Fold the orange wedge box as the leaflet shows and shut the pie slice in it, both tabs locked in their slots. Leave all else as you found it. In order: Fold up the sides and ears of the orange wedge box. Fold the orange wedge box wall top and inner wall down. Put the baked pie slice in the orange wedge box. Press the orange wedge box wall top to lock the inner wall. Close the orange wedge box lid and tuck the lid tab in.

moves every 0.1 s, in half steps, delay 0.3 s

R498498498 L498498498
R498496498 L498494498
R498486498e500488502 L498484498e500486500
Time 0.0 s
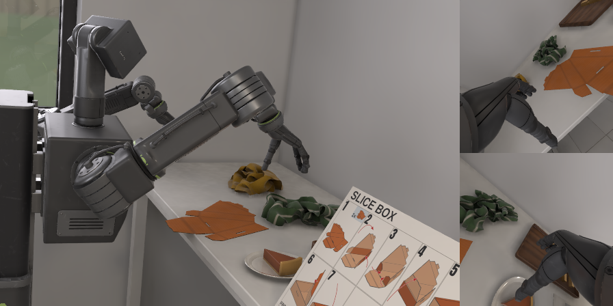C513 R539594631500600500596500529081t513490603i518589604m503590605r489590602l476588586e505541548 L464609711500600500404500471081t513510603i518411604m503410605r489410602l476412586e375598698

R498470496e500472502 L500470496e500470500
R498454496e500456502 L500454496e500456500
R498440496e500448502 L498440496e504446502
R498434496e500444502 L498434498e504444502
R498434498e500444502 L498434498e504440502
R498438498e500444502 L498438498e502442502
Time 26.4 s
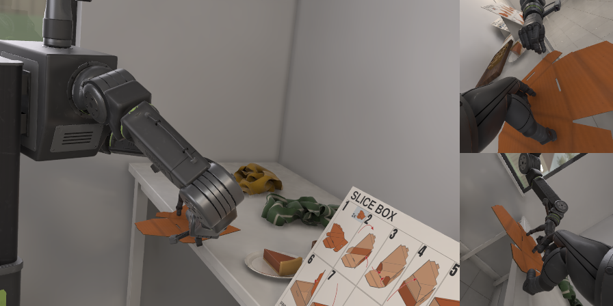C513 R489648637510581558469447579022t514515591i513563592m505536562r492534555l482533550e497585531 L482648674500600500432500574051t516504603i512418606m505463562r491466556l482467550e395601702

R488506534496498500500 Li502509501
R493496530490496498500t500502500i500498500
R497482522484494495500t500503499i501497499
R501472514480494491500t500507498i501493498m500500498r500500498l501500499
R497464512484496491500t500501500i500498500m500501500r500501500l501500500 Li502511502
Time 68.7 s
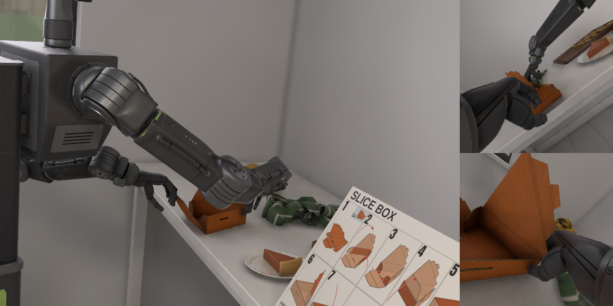C513 R520641679480597514481482597016t513528604i517557605m503556604r489553602l477555592e502594585 L468634654546589506417545468021t512478605i517444605m504444605r489443602l477442592e365621681

L539474520493502520500
L535478518493502518500t500503500i500498500m500497500r500497500l500497500
L533484516493500518500e559482519
L533488516493500518500e555482516
L533490518493500516500
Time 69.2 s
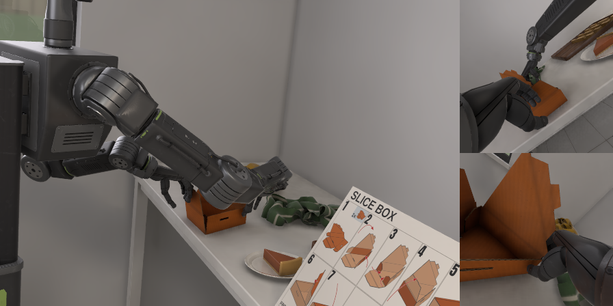C513 R520641679480597514481482597016t513528604i517557605m503556604r489553602l477555592e502594585 L477631658535594502412534467029t512481604i517440605m504440605r489440602l476438592e378619684

L533496518493500516500
L533500518495500516500
L533506516495500516500
L531512515495500516500
L527520513493500514500m499497501
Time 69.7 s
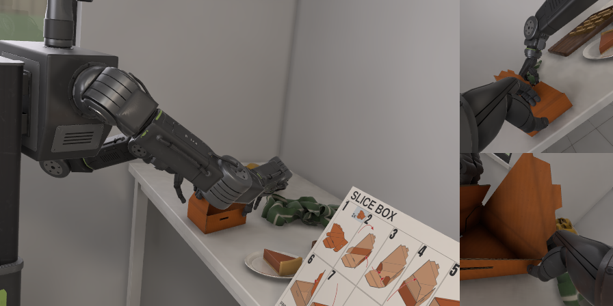C513 R520641679480597514481482597016t513528604i517557605m503556604r489553602l477555592e502594585 L484629661524597497409521465031t512483604i517439605m504440605r489438602l476436592e389616687

L524526511493500514500
L516524507495500512500
hold
Lm500496501
L500502500
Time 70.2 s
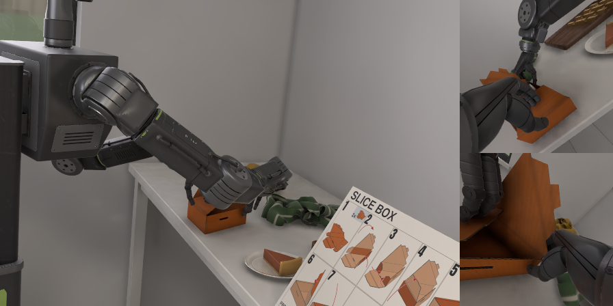C513 R520641679480597514481482597016t513528604i517557605m503556604r489553602l477555592e502594585 L490633664513599493407510465031t512483604i517439605m503440605r489438602l476436592e395614686

hold
Lm501496501
Rt501506499i500494499r500499500l500499500
Rt500502500i500498500m500499500r500499500
Rt500499500i500501500m500501500r500501500l500501500
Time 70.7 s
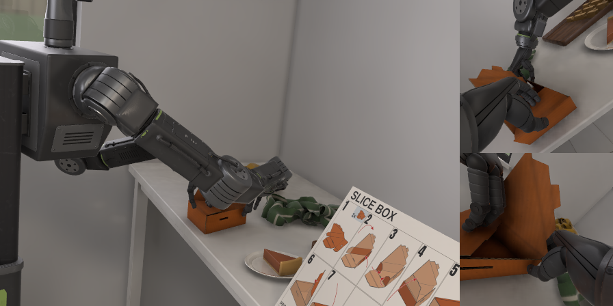C513 R520641679480597514481482597016t513528604i517557605m503556604r489553602l477555592e502594585 L491634664510599493407507465032t512483604i517439605m503438605r489438602l476436592e396613686

Rt500499500i500501500m500501500r500502500l500502500
Rt500498500i500501500m500502500r500503500l500503500 Lm500499501
Rm500501500
L498500500m499500501
L496510504498500502500m499501500
Rt501501499i500499499 L494520508498502504500
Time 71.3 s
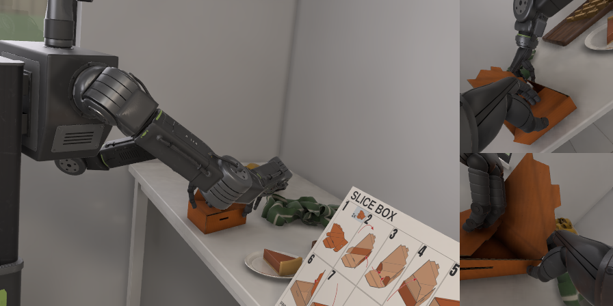C513 R520641679480597514481482597021t512525604i517560605m503558604r489554602l476556592e502594585 L491634664510599493407507465033t512483604i517439605m504436606r489438602l476436592e396613686

L494526508m500501500
L496528508t500498500m500501500l500501500
Rt501502500i500498500 L498530504t500499500m500502500
L498530502r500502500l500502500
Rt501499501i500500501m500501501r500501500l500501500 L498530500t501495499i500503499m500502499r500506500l500506500
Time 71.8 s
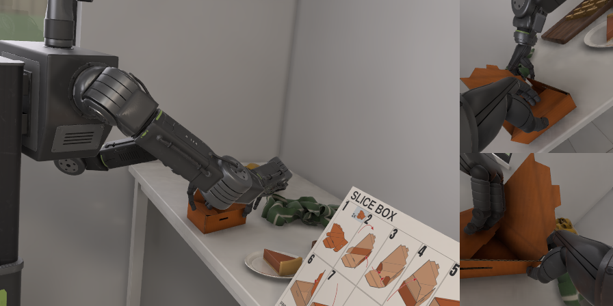C513 R520641678480597514481482597022t512525603i517561605m503558604r489555602l476557592e502594585 L490637665509599492406505465032t512483604i517439605m503438606r489438602l476436592e395614686

Rt501504500i500498500m500500501 L496528498t501492498i500504499m500502499
Rt501506498i500497499m500499500 L494520498t501493499
Rt500504499i500498499m500499500 L492514498i500502500m500502500r500501500
Ri500497500m500498500r500498500l500498500 L492508498t500495499i500502500r500501500
Rt500501500i500498500m500499500 L492506498t500494499i500503500m500502500l501501500
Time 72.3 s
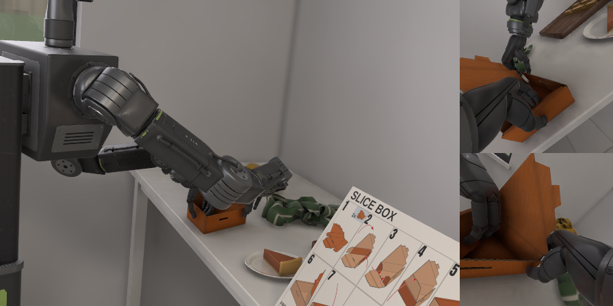C513 R520641679480597514481482597022t513525604i517560605m503559605r489556602l476558592e502594585 L490643666509599492406505465025t513478604i517442604m503440605r489443602l476442592e393615685

L492504498t500493499i500505500m500503500r500502500l501502500
Rt501500500i500499500 L492502498t500493498i500505499l500502500
L492500498t500492498i500506499m500503499l500503500
L494500498t500492498i500507498m500504499r500501500
Ri500499500 Lt500492498i500507498r500502500l500502500
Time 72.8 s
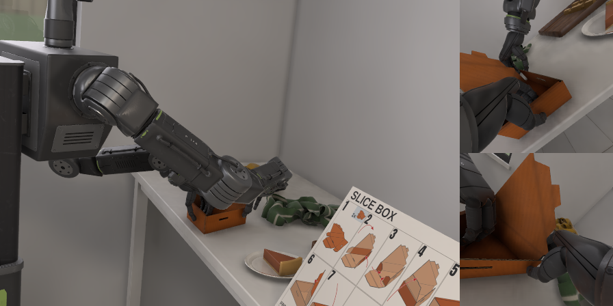C513 R520641679480597514481482597021t512525604i517560605m503558605r489554602l476556592e502594585 L489644665509599492406505465018t513474603i517444605m503443605r489444602l477444592e392615685

Rt499500500 Lt500491497i500509497m500504499l500502500
Lt500489497r500502499
Lt501488496i499510497m500504499r500502499
L496500498t501487495
Rt501500500 Lt501485495i499511497m501505499l500501500
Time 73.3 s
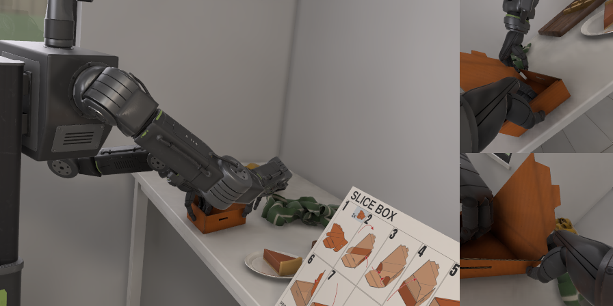C513 R520641679480597514481482597022t513524604i517560605m503558605r489554602l476556592e502594585 L488645665509599492406505465012t513471603i518446604m503446604r489446602l477447592e392616685

L494500498t501484494
Lt501484494i500512496m500506498r501502500l500501500
Lt501483493i500513496m500506498l500502500
L498500500t502482493i500514496m500506498
Lt502482492i499513495m500506498r500502500
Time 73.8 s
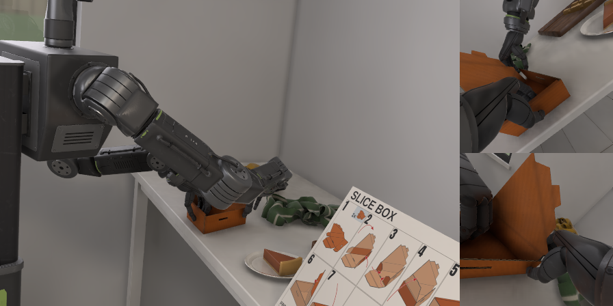C513 R520641679480597514481482597023t512524604i517560605m503558605r489554602l476556592e502594585 L488645665509599492406505465008t513468603i517448604m504448604r489448601l477449592e391616685

L500500500t502482492i499513495m500505499l500502500
L500502500t502480491i499514494m500506498r500502499l500502500
Lt503479490r500502499
Lt503477488i499515493m501507497l500502500
Lt503476488i499516493
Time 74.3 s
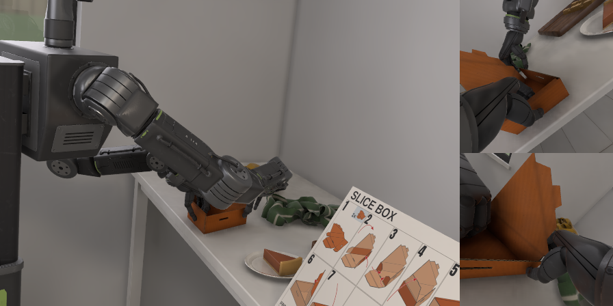C513 R520641679480597514481482597023t512523604i517560605m503558605r489554602l476556592e502594585 L488645665509599492406505465001t513466602i517452604m503452604r490450601l477451592e391616685

Lt503475487r500501500l501502499
Lt504474486i502517493m500507497l501502499
Lt505473485i503517492r500501500
Lt502486494i501509497m500504499l500501500
Lt499500500i498501499m501500500r500500499l499500500
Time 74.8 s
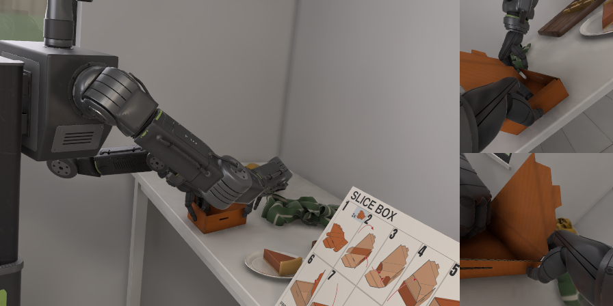C513 R520641678480597514481482597023t512523604i517560605m503558605r489554602l476556592e502594585 L488645665509599492406505466000t512466603i514453604m504452604r490452601l476453592e391616685

Lt499501500i499499500m500499500r500499500l500499500
Lt500501500i498498500m500498500r500498500l500498500
Lt500501500i499498500m500498500r500498500l500497500
Lm500499500r500499500l500498500
Lt500503500i499497500m500497500r500497500l500496500
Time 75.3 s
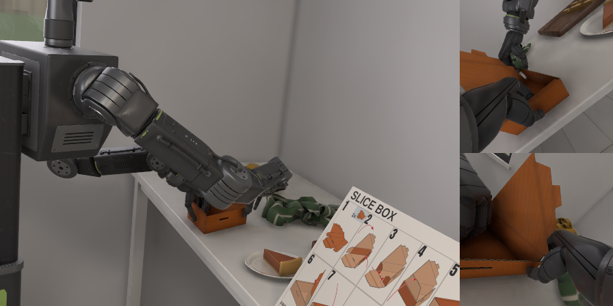C513 R520641679480597514481482597023t512523604i517560605m503558605r489554602l476556592e502594585 L488645665509599492406505465005t512468603i514451604m504451604r490451601l476452592e391616685

Li499499500
Rt500501500 Lt500503499
Lt500503500i501499500m500498500r500498501l500496500
Lt500504501i502497501m500498501r500498501l500495500
Lm500498501r500497501
